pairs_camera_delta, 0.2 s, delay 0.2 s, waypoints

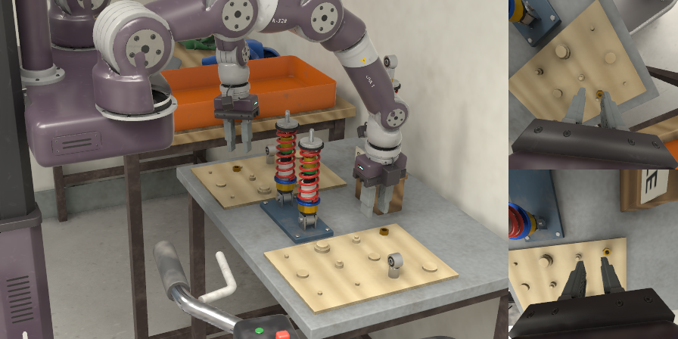R 246 78 1641, -4 86 52, 88 -22 42, 30. L -35 -56 1908, 6 93 35, -93 -7 36, 30. Base. Camera 840, 1 -90 -43

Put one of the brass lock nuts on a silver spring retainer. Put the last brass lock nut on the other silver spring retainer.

R: position x=+25 y=+22 z=+34 rotation rx=-5.2 ry=-5.1 rz=-4.0 | L: position x=-13 y=+25 z=+36 rotation rx=+4.7 ry=+12.3 rz=+9.8 | base forward=+0 left=+0 turn_left=+0.0
